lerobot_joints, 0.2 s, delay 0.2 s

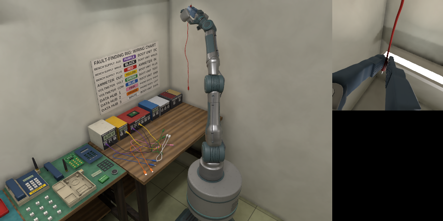R joints 50 16 36 61 29 -43, 522 -415 873, 87 -36 35, 36 93 7, 8. Torso joints 23. Base. Camera -455 1008 1087, 56 -66 -51, -77 -64 -1
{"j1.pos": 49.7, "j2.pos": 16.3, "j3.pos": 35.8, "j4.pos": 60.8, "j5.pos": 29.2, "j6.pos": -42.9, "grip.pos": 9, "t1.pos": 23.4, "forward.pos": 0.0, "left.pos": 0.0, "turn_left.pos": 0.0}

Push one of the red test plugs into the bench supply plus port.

{"j1.pos": 49.6, "j2.pos": 16.3, "j3.pos": 35.8, "j4.pos": 60.9, "j5.pos": 29.2, "j6.pos": -42.9, "grip.pos": 9, "t1.pos": 23.4, "forward.pos": -0.1, "left.pos": 0.0, "turn_left.pos": 0.0}
